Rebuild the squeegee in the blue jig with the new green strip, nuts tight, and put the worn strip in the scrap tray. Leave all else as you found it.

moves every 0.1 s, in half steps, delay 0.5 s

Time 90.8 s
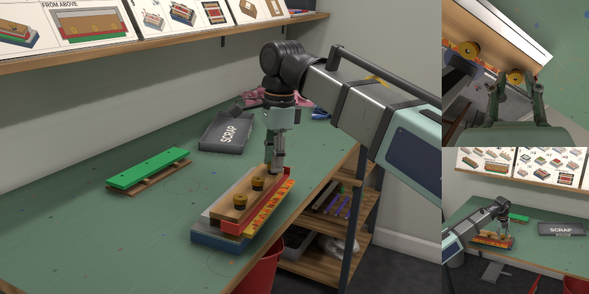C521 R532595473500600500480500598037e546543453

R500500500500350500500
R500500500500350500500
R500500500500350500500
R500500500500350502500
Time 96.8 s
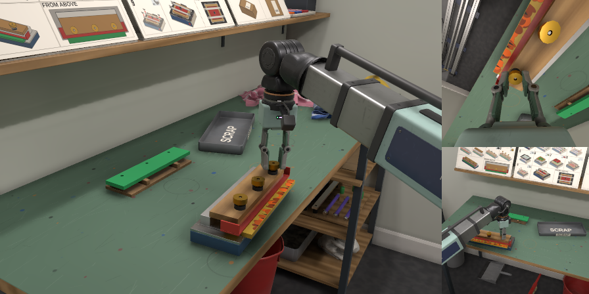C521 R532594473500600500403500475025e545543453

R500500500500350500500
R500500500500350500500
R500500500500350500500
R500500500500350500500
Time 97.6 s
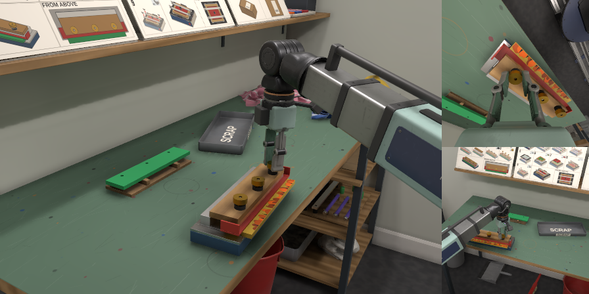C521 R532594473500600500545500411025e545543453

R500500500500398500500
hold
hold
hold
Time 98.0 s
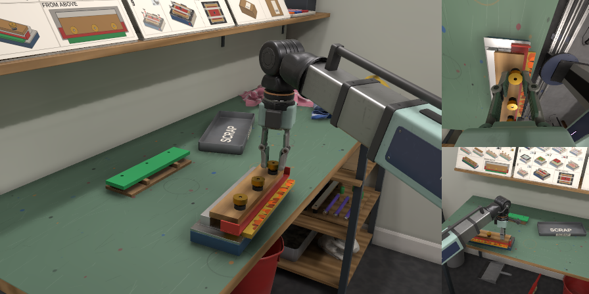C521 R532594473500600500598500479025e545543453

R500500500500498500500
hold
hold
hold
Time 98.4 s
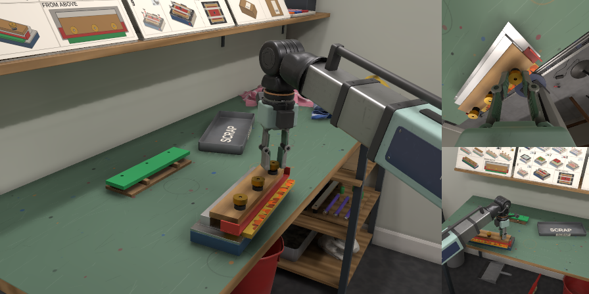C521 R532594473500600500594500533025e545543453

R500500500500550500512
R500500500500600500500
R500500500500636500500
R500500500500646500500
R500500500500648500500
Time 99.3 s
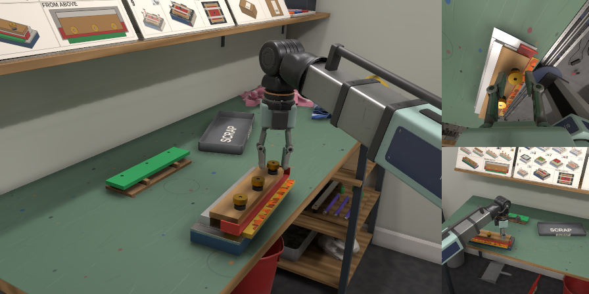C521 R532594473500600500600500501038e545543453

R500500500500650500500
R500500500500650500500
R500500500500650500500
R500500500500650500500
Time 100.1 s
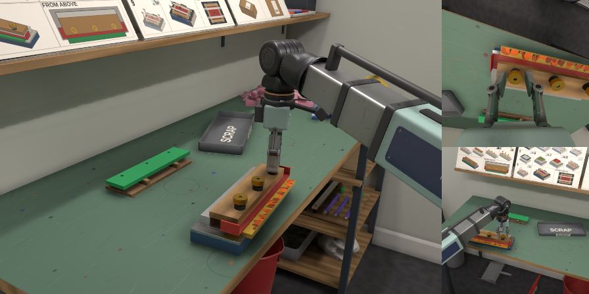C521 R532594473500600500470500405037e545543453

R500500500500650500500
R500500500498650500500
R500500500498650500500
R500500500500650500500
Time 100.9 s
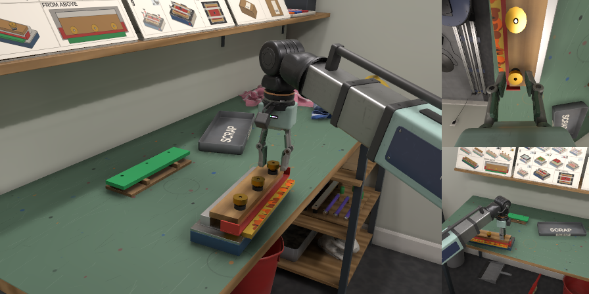C521 R532594473500600500413500550037e545543453

R500500500500408500500
R500500500500368500500
R500500500500354500500
R500500500500350500500
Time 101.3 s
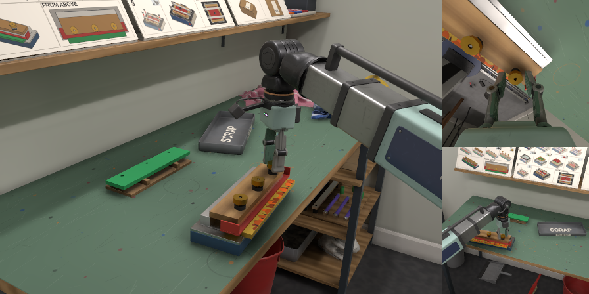C521 R532594473500600500476500597037e545543453

R500500500500350500494
R500500500500350500500
R500500500500350500500
R500500500500350500500
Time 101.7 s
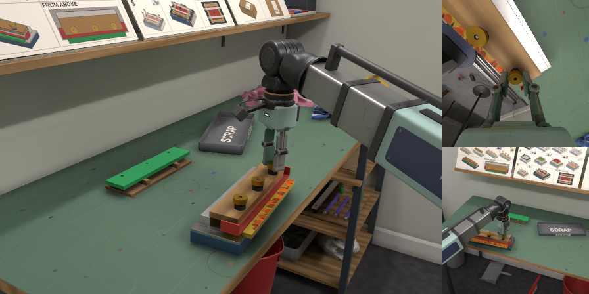C521 R532594473500600500443500582026e545543453

R500500500500350500500
R500500500500350500500
R500500500500350500500
R500500500500350500500
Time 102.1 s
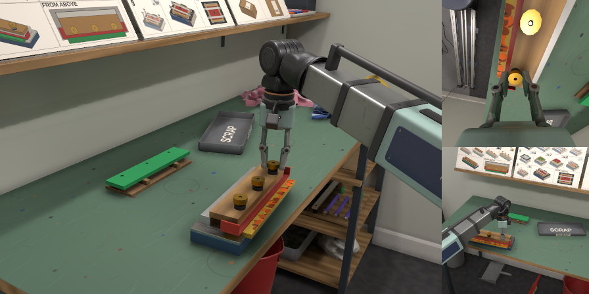C521 R532594473500600500400500508026e545543453

R500500500500350500500
R500500500500350500500
R500500500500350500500
R500500500500350500500
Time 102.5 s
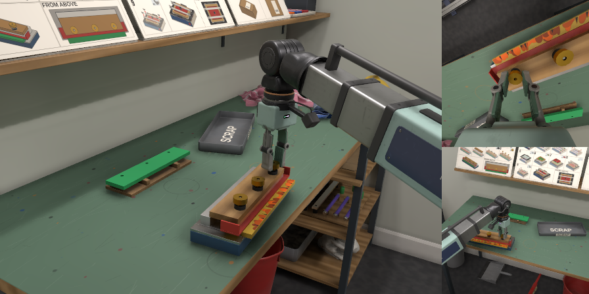C521 R532594473500600500431500427026e545543453

R500498500500350500500
R500498500500348500500
R500496500500348500500
R500496500500350500500
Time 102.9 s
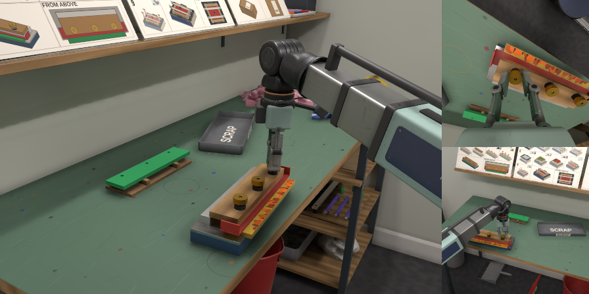C521 R532594473500600500513500401026e545543453

R500496500500358500500
R500498500500400500500
R500498500500446500500
hold
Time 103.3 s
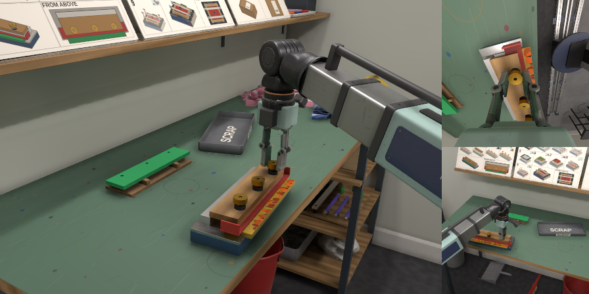C521 R532594473500600500579500439026e545543453

R500500500
hold
hold
R500486500
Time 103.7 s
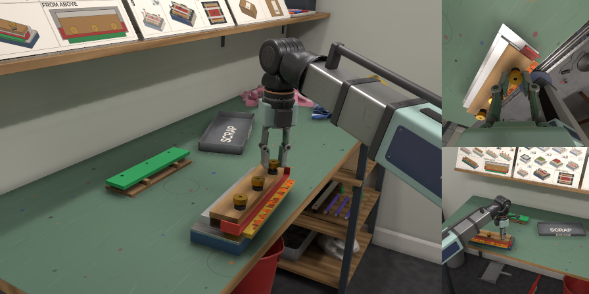C521 R532593473500600500596500527026e545542453

R500474502500504500500
R501466516500526502500
R504468530498552502500
R504478540491584508500
R503486544484604513500
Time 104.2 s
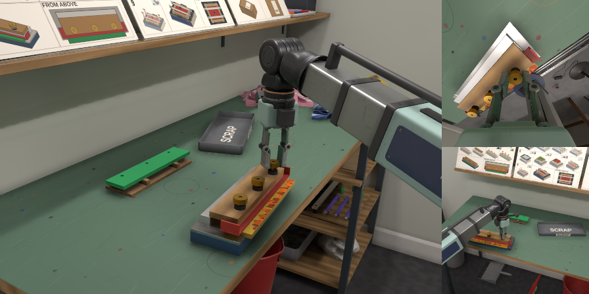C521 R532593473500600500594500534026e545542453

R502494549477618517500
R503498555471622516500
R504500558466624513500
R504502562462622512500
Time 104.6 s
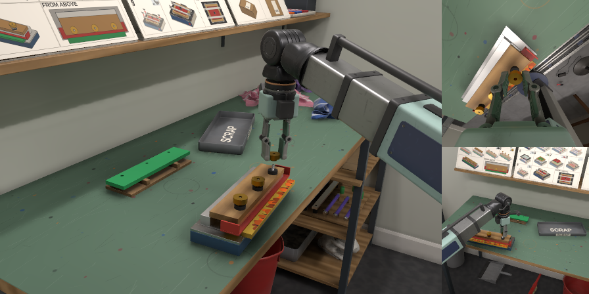C521 R532589474499600500596500527026e546538455

R504506562457622509500
R506512558454620505500
R504520552449618500500
R503526544446616496500
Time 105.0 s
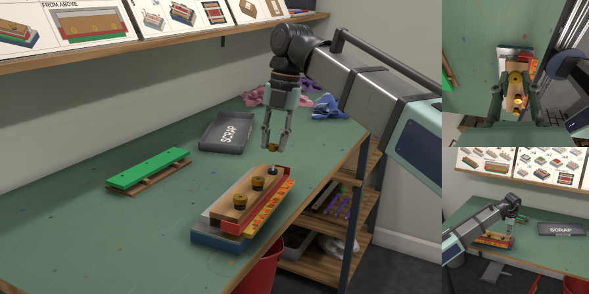C521 R533587483488599492590507457026e551537467

R502534538447618488500
R502542532451618479500
R503552524452614473500
R502558518456608472500
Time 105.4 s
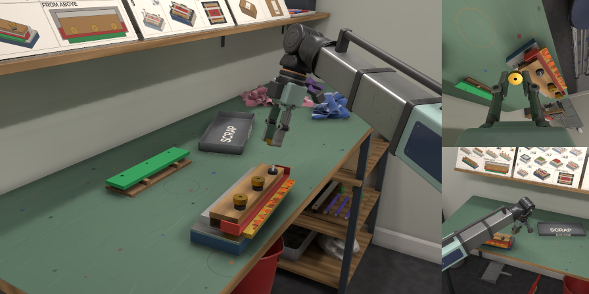C521 R533588493475595483547497412026e558540482

R502564510467580478500
R501564504481550485500
R500554500494524489500
R500540498502510487500
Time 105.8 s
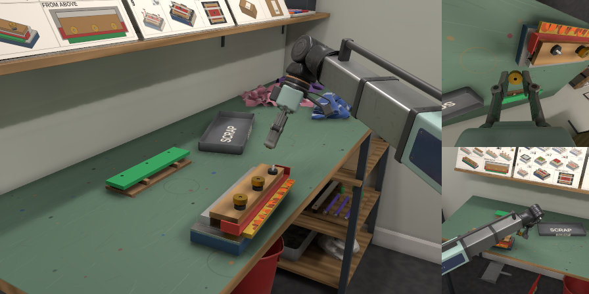C521 R534592500463590476479467408026e563547491

R498526498514502477500
R495520497522500465500
R493516495527500460500
R493516495528500458500
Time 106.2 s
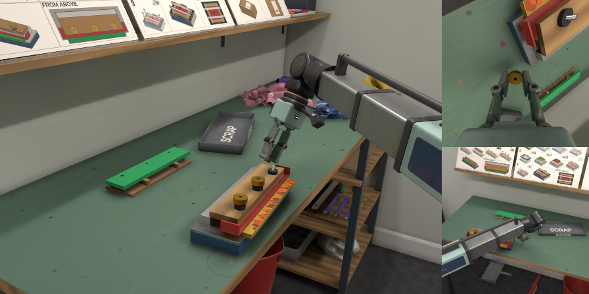C521 R534604503463590476428456447026e563556493

R493514495525500462500
R493512497520500469500
R496508499515500481500
R500506498506500491514
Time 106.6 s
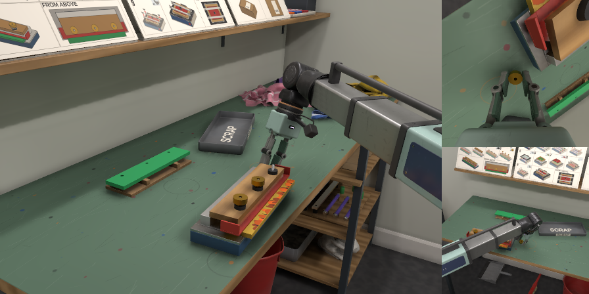C521 R534610503470593480422464449026e558558490

R500502498
R500502500500500498500
R500500500
hold
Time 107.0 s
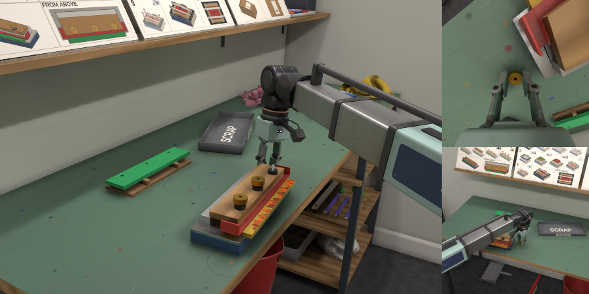C521 R532613502495600497416494445026e546558482

hold
R500500500
R500500500498500502500
R502496502494500509500
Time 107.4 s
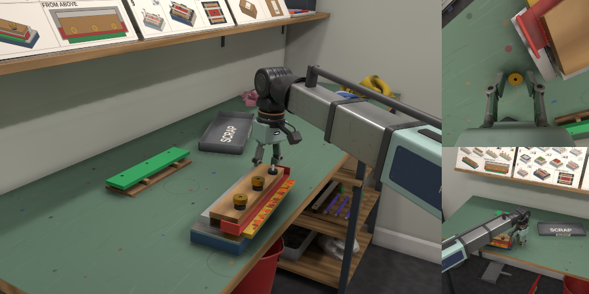C521 R532613502500600500416500445040e544559480

R505490503487500519500
R505486505481500528500
R505486503478500533500
R505486503477500537500
R507486503477500537500
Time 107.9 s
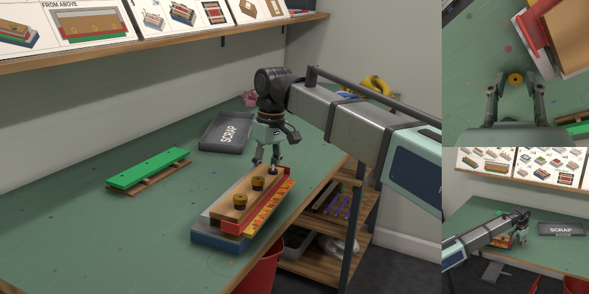C521 R532613502499600499416499445040e544559480

R505484505478500535500
R505480503481500528500
R502464502
R502446500493506507500
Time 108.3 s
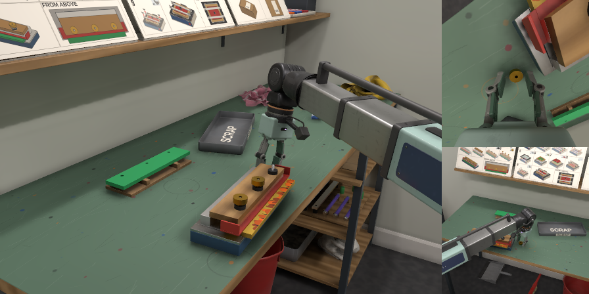C521 R533611503483598489418480447040e551558485

R499432494487532495500
R497428486475564485500
R492432471464592475500
R489440453461610467500
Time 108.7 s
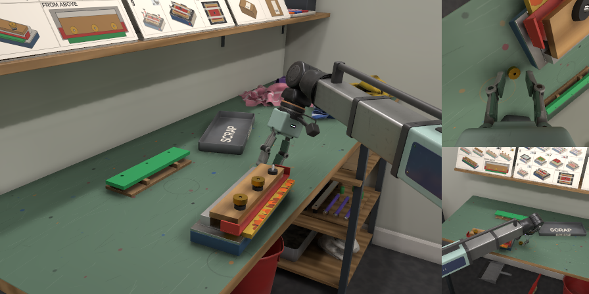C521 R534608503465591477424458450040e561559492

R486454440464618460500
R484468430467622456500
R482482420473626455500
R478490411477628456500
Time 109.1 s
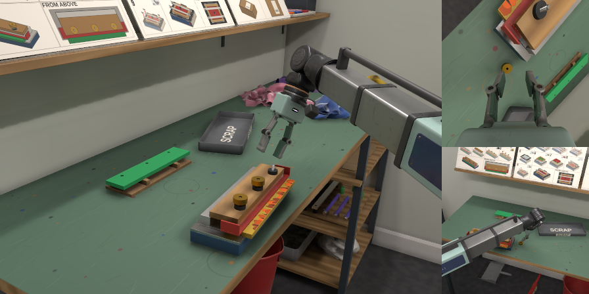C521 R534597502463590477413457473040e563551492

R476496403484628458500
R476500399486628462500
R475500397491630465500
R475500395495632466500
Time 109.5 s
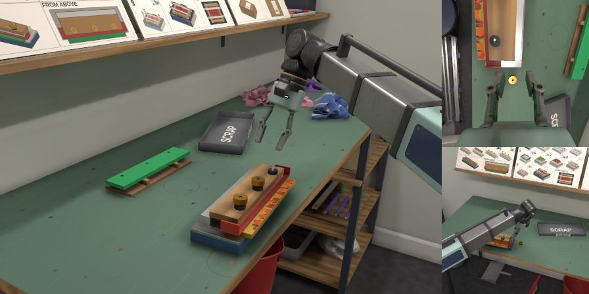C521 R531589492470594481412481544040e559542482

R476500399500628469500
R477500407503618475500
R484500428505594483500
R487500447504568489500
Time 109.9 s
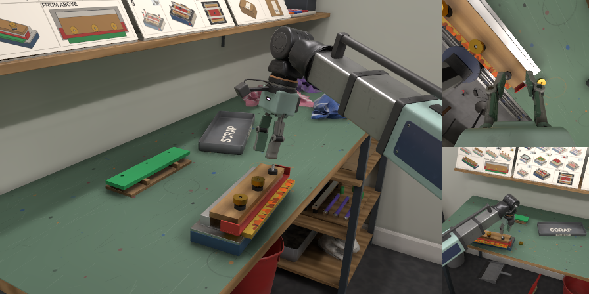C521 R527588475483598490466504594040e550539462

R494500471503538493500
hold
hold
hold
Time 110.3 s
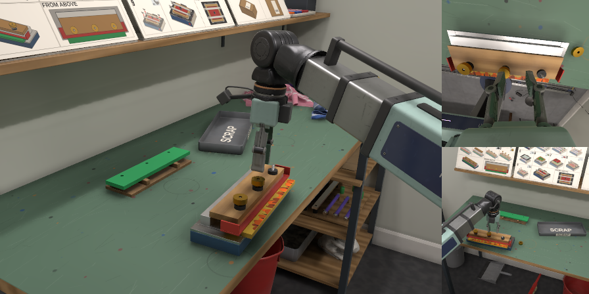C521 R523588458496600498539504592040e541538442

hold
hold
hold
R498514500
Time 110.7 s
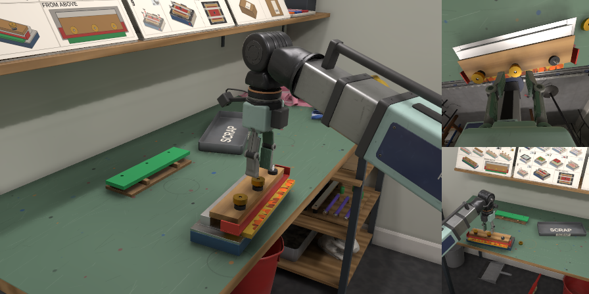C521 R522588453500600500558500581040e538538435

R498526500
R500534500
R500532500
R500522500
R500514500
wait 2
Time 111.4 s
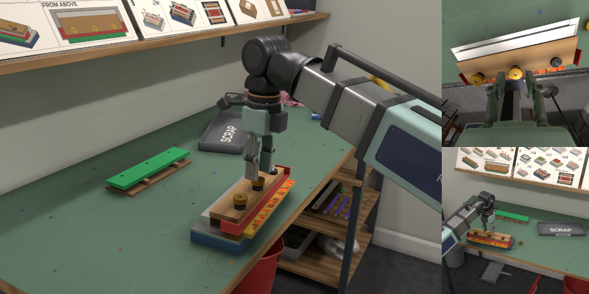C521 R522591453500600500559500581040e538540435

R500500500500500500481
hold
hold
hold
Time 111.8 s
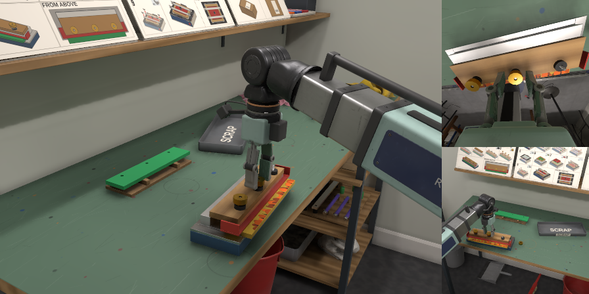C521 R522595453500600500559500581040e538544435

hold
hold
R500500500500500500494
hold
hold
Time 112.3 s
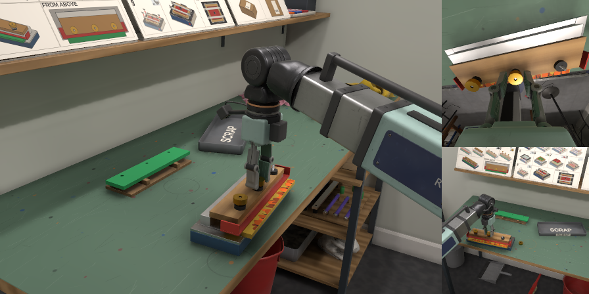C521 R522595453500600500559500581027e538544435

R500500500500472500500
R500500500500438500500
R500500500500398500500
R500500500500374500500
R500500500500360500500
R500500500500354500500
R500500500500352500500
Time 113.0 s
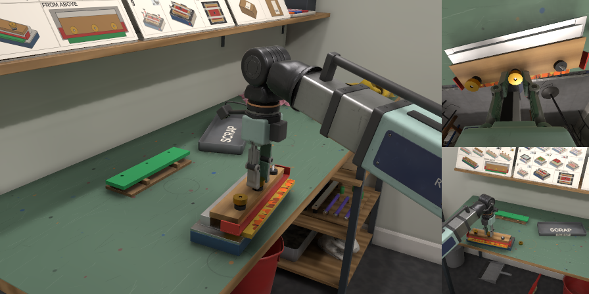C521 R522595453500600500556500583027e538544435

R500500500500350500500
R500500500500350500500
R500500500500350500500
R500500500500352500500
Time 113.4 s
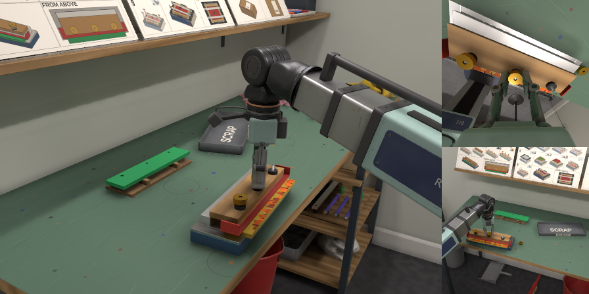C521 R522595453500600500492500600027e538544435

R500500500500352500500
R500500500500352502500
R500500500500352502500
R500500500500350500500
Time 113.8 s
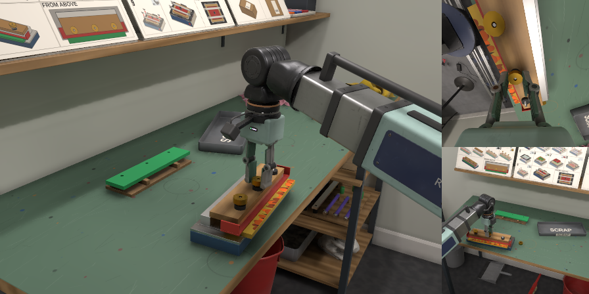C521 R522595453500600500418500557026e538544435

R500500500500350500500
R500500500500350500500
R500500500500352500500
R500500500500352500500
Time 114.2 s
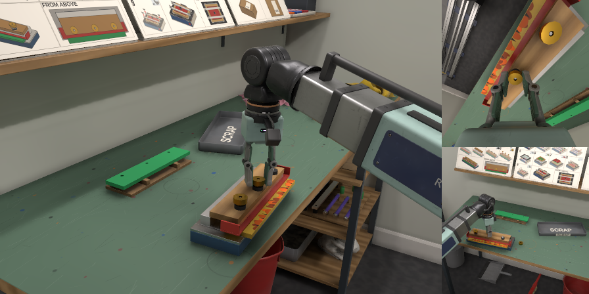C521 R522595453500600500404500473027e538544435

R500500500500352500500
R500500500500352500500
R500500500500350500500
R500500500500350500500
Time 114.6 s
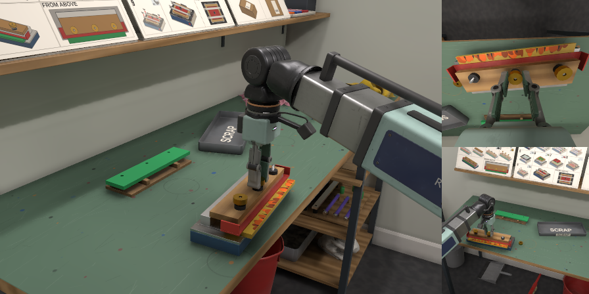C521 R522595453500600500460500408026e538544435

R500500500500350500500
R500500500500352502500
R500500500500356502500
R500500500500372500500
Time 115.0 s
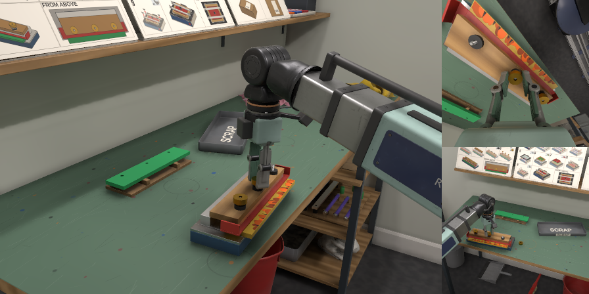C521 R522595453500600500545500411026e538544435

R500500500500394500500
R500500500500432500500
R500500500500466500500
hold
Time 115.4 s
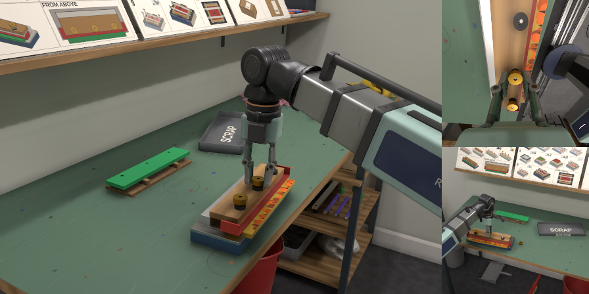C521 R522595453500600500598500478026e538544435

hold
hold
R500500500500550500510
R500500500500598500500
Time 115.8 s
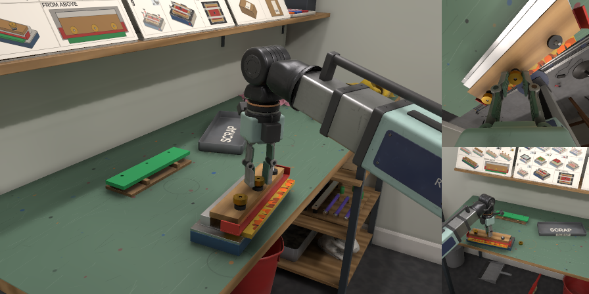C521 R522595453500600500591500542026e538544435

R500500500500636500500
R500500500500646500500
R500500500500650500500
R500500500500650500500
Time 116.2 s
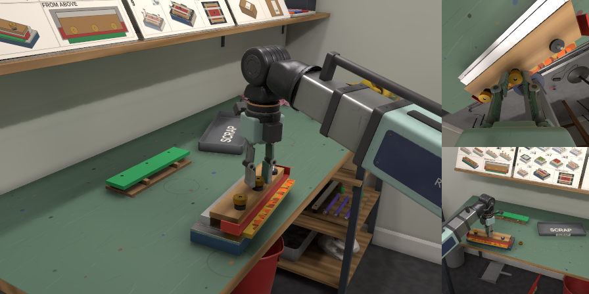C521 R522595453500600500588500547026e538544435

R500500500500650500500
R500500500500650500500
R500500500500650500500
R500500500500650500500
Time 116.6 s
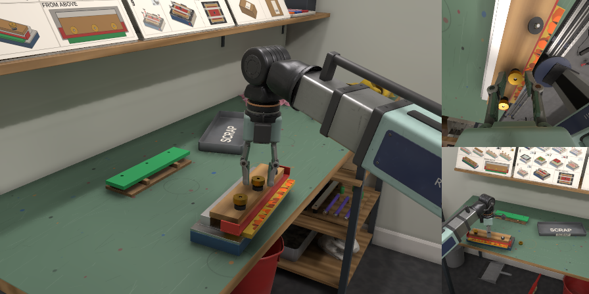C521 R522595453500600500598500482037e538544435

R500500500500650500500
R500500500500650500500
R500500500498650500500
R500500500498650500500
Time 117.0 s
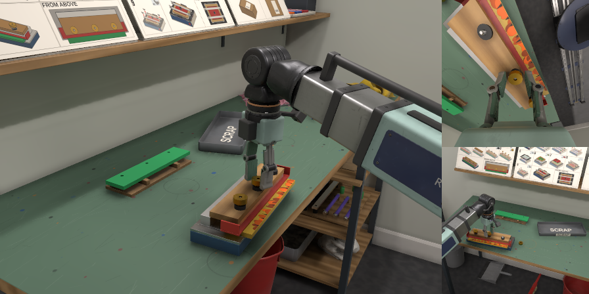C521 R522595453500600500548500412037e538544435

R500500500500650500500
R500500500500650500500
R500500500500650500500
R500500500500650500500
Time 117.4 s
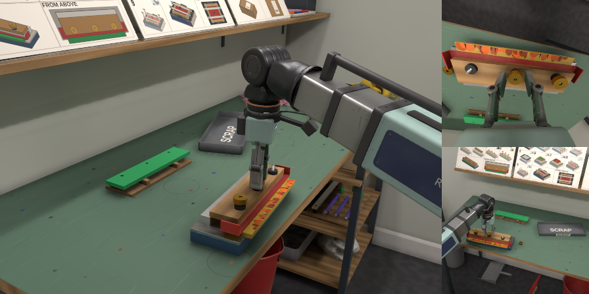C521 R522595453500600500462500408037e538544434

R500500500500650500500
R500500500500650500500
R500500500500650500500
R500500500500642500500
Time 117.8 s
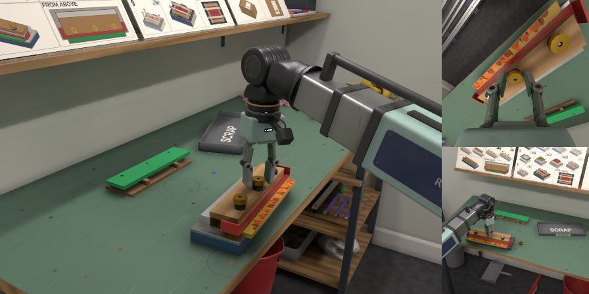C521 R522595453500600500404500472037e538544435

R500500500500600500500
R500500500500546500484
R500500500500470500500
R500500500500408500500
